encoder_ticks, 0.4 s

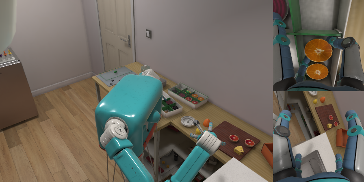R joints 59 44 -22 106 105 -85 67, 425 -96 411, -4 77 -64, 100 3 -4, 126, tips 0 -73 123, 72 0 123, 0 72 123, -72 0 123. L joints -52 21 56 103 64 -88 40, -62 622 39, 14 -7 -99, 11 -99 8, 50, tips 0 31 123, 87 0 116, 0 -33 123, -88 0 115. Torso joints 524. Base. Camera 442 -916 1172, -34 77 -54, 92 39 -3
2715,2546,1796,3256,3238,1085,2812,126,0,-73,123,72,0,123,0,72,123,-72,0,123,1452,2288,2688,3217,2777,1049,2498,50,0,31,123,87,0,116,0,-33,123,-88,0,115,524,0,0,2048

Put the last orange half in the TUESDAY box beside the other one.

2715,2546,1795,3256,3238,1085,2812,126,0,-73,123,72,0,123,0,72,123,-72,0,123,1457,2287,2684,3210,2770,1055,2495,35,0,26,122,90,0,113,0,-26,122,-87,0,115,524,0,0,2048
